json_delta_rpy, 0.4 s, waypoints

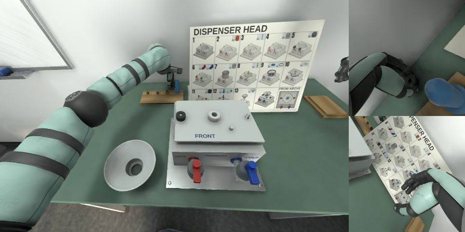R 530 -310 221, 0 0 -100, 91 42 0, 31, tips 13 17 104, 20 61 105, 6 61 105. L 796 136 15, -1 0 -100, -100 0 1, 21, tips 12 -22 105, 20 -55 106, 5 -55 106. Base. Camera 262 13 386, 64 14 -75, 15 -99 -6

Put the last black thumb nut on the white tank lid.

{"right": {"position": {"x": -0.1, "y": 0.0, "z": 0.0}, "thumb": {"thumb_x": 0.1, "thumb_y": 0.1, "thumb_z": 0.0}, "index": {"index_x": 0.0, "index_y": -0.2, "index_z": 0.0}, "middle": {"middle_x": 0.0, "middle_y": -0.1, "middle_z": 0.0}}, "left": {"position": {"x": 0.0, "y": 0.0, "z": -0.1}, "grip": 0.06, "thumb": {"thumb_x": 0.9, "thumb_y": -11.5, "thumb_z": -3.6}, "index": {"index_x": -0.9, "index_y": 5.0, "index_z": -1.3}, "middle": {"middle_x": 0.0, "middle_y": 5.6, "middle_z": -2.4}}, "base": {"forward": 0.0, "left": 0.1, "turn_left": 0.0}}
